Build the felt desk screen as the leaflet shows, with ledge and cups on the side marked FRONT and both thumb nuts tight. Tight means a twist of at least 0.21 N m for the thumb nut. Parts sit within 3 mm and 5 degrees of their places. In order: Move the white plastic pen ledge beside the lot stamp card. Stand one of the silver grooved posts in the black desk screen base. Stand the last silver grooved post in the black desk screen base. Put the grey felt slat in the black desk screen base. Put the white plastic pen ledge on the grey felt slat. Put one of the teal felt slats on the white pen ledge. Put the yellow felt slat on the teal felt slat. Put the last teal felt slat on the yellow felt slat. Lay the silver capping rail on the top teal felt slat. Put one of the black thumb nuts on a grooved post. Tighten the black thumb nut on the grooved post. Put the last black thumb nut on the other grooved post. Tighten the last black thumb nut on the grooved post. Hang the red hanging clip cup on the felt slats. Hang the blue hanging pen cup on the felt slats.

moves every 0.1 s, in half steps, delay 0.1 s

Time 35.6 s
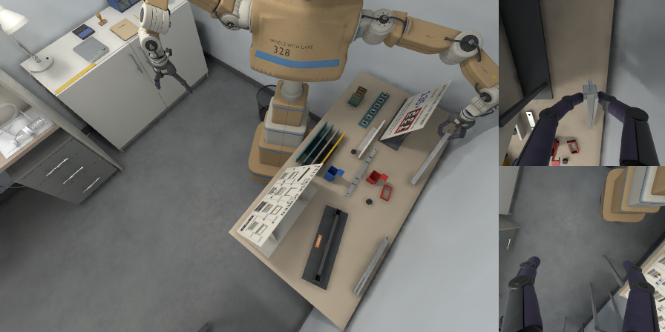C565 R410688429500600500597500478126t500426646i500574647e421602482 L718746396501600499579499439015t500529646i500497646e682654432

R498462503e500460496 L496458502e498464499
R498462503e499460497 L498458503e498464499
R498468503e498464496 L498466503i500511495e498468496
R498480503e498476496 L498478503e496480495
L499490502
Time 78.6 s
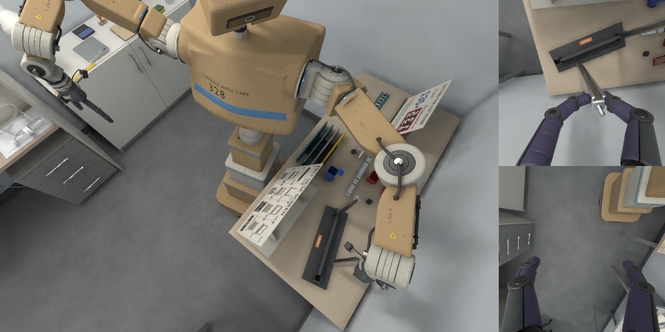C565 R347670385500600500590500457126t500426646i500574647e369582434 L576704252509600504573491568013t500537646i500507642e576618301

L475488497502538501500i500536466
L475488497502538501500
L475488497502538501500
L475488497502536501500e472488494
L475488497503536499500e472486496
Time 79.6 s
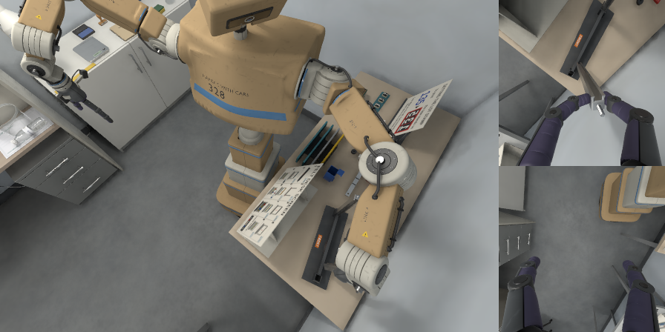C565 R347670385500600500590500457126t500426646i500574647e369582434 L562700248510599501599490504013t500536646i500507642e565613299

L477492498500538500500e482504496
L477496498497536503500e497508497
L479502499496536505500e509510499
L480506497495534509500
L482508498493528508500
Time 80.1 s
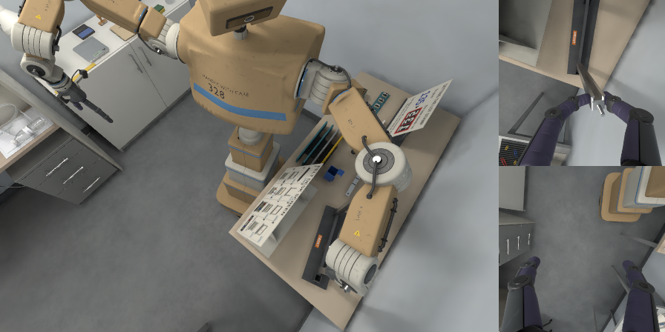C565 R347670385500600500590500457126t500426646i500574647e369582434 L556700247508600497595491469013t500536646i500507642e567614299

L487506502493522508500
L491502501494516504500e513514500
L496500501497508503500e506512500
hold
hold
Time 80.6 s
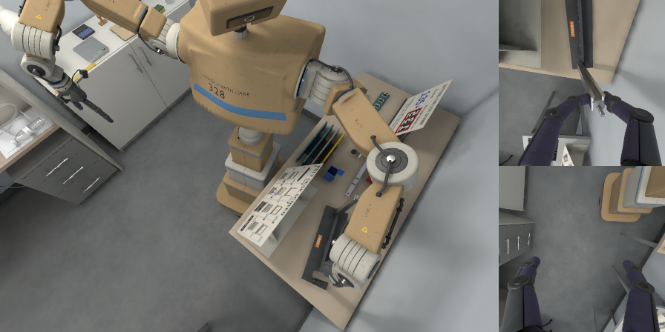C565 R347670385500600500590500457126t500426646i500574647e369582434 L553702246503600491590494456013t500536646i500507642e571616300

L501496504500500500500
hold
hold
hold
L503496503
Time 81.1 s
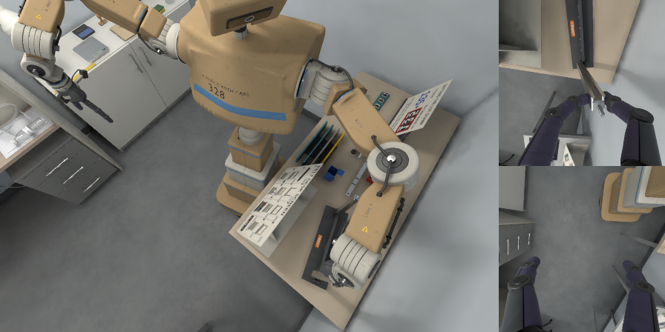C565 R347670385500600500590500457126t500426646i500574647e369582434 L553702246502600491589494456013t500536646i500507642e571616300

L504496501
hold
hold
hold
hold
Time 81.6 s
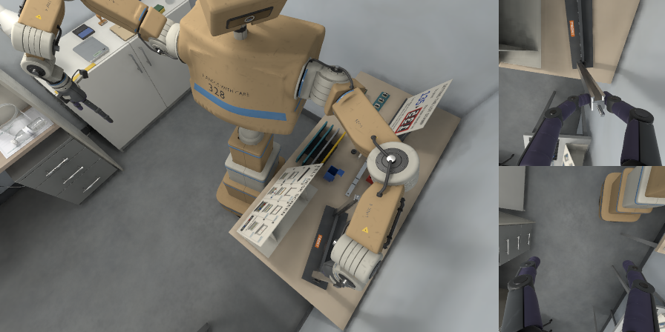C565 R347670385500600500590500457126t500426646i500574647e369582434 L553702246502600491589494456013t500536646i500507642e571616300

hold
hold
hold
hold
L501500503499500497500
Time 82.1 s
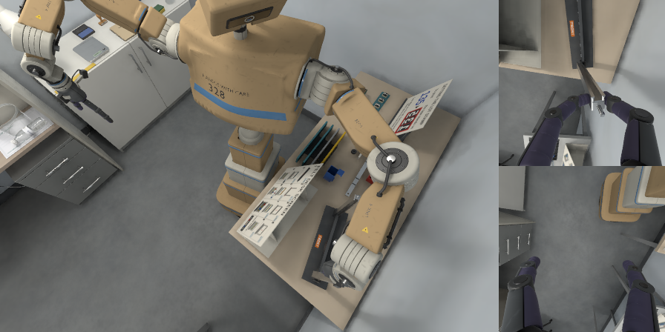C565 R347670385500600500590500457126t500426646i500574647e369582434 L553702246502600491589494456013t500536646i500507642e571616300

L501502503495500496500
L501504503493498495500
L501502503493498495500
L501502504495500496500
L501500504497500497500
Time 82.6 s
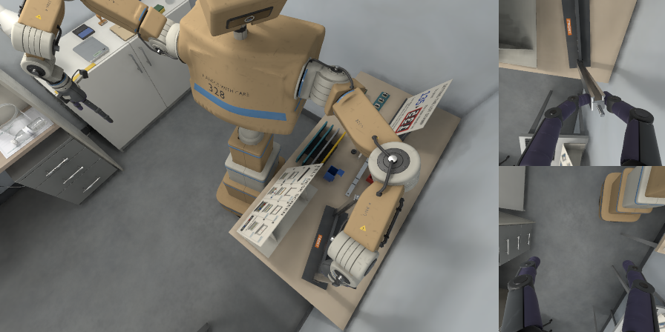C565 R347670385500600500590500457126t500426646i500574647e369582434 L553704245506599488590490457013t500536646i500507642e572616300

L501498503
hold
hold
hold
hold
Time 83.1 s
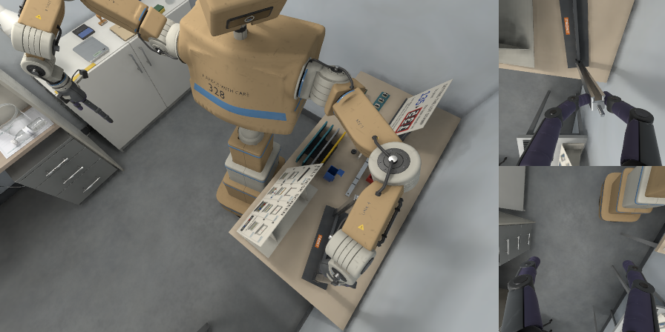C565 R347670385500600500590500457126t500426646i500574647e369582434 L553704245507599487589488457013t500536646i500507642e572616300

hold
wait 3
L501498503
hold
L502498501
L504498501
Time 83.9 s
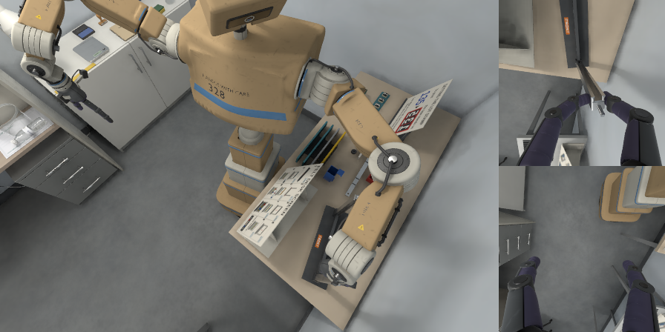C565 R347670385500600500590500457126t500426646i500574647e369582434 L554704245507599487589488457013t500536646i500507642e572616300

hold
L501500504
L501502504
L501504503
L501504503
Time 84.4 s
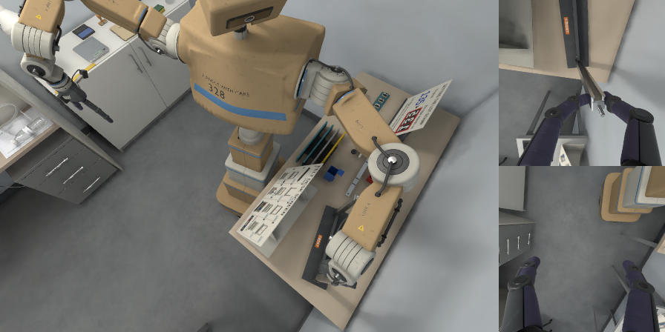C565 R347670385500600500590500457126t500426646i500574647e369582434 L554706245507599487589488457013t500536646i500507642e572617300

L501504503
L501504504
L501502504
hold
hold
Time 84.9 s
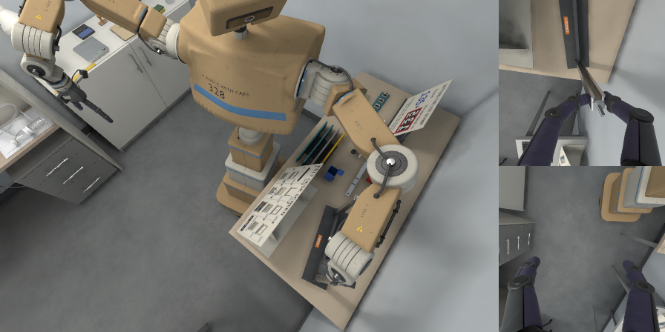C565 R347670385500600500590500457126t500426646i500574647e369582434 L554707245507599487589488457013t500536646i500507642e572618300

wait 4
L499508502
L499520504499500497500
L499526504
L499526504e491526495
L501520503500498500500e493526495
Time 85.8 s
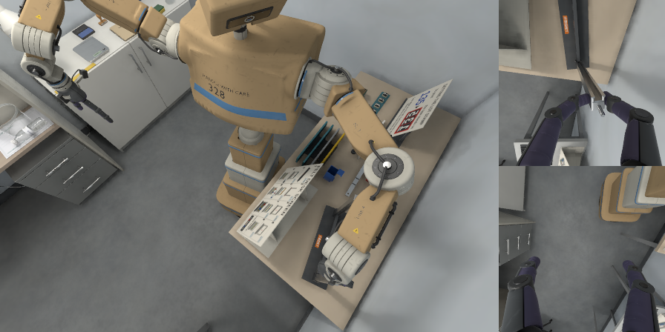C565 R347670385500600500590500457126t500426646i500574647e369582434 L553711245508599486589487457013t500536646i500507642e571620299

L503516503t500464487i500535466
L501510504
L499508504498500499500
L499506504
L501504503
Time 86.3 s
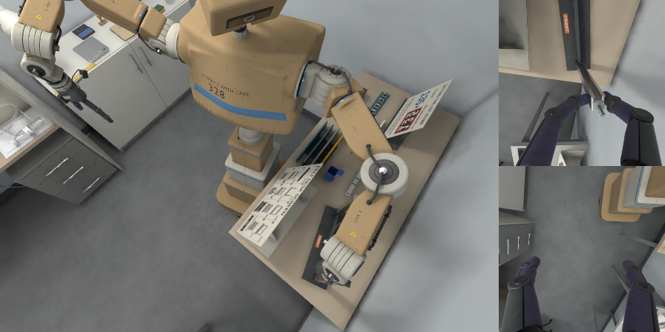C565 R347670385500600500590500457126t500426646i500574647e369582434 L553717245508599486590487458013t500536646i500507642e570625299

L501500503
hold
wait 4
Lt500512500i500490508
Lt500527498i500479512
Lt500534496i500475512
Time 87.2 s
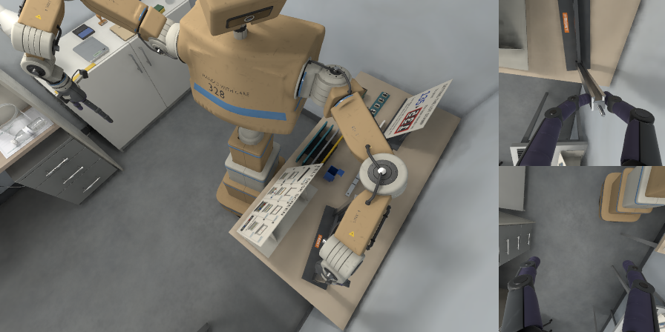C565 R347670385500600500590500457126t500426646i500574647e369582434 L553717245508599486590486458027t500545646i500502647e570625299

L501500503t500520497i500479507
Lt500495501i500497498
Lt500484503i500506495
L501496503t500485503i500508494
Lt500491501i500504496
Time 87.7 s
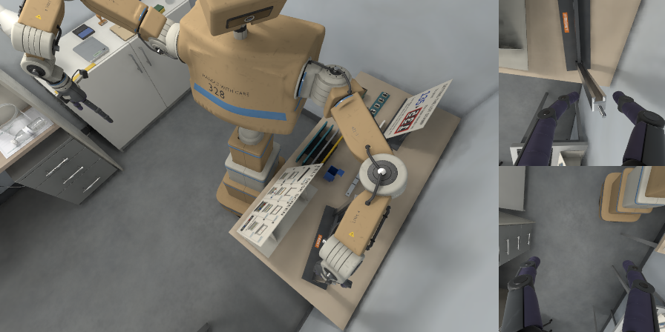C565 R347670385500600500590500457126t500426646i500574647e369582434 L553718245508599486590486458045t500552646i500491649e570625299

hold
hold
hold
L501480503
L501464503
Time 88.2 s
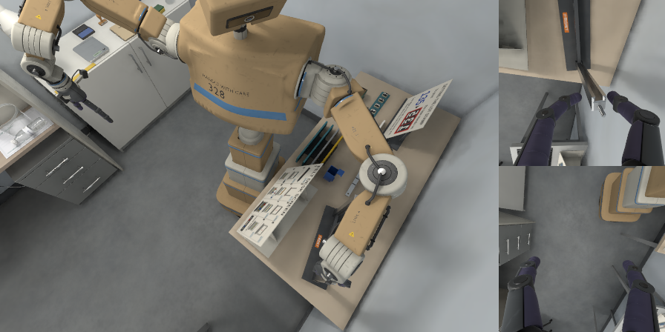C565 R347670385500600500590500457126t500426646i500574647e369582434 L553716245508599486590486458039t500548646i500492647e571624299

L501450503
L504444508
L510446519
L518452528
L519466535
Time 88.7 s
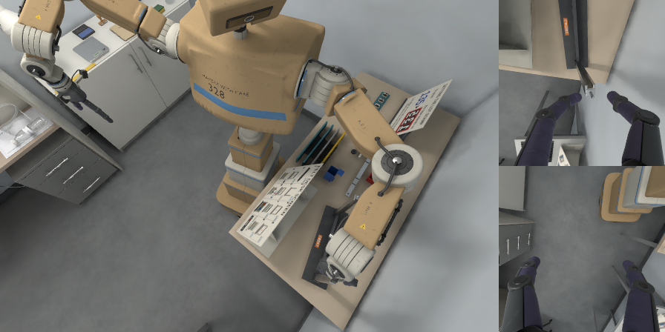C565 R347670385500600500590500457126t500426646i500574647e369582434 L555703248508599486590486458039t500548646i500492647e576617301

L519478535
L516486527
L510492519
hold
L502496505
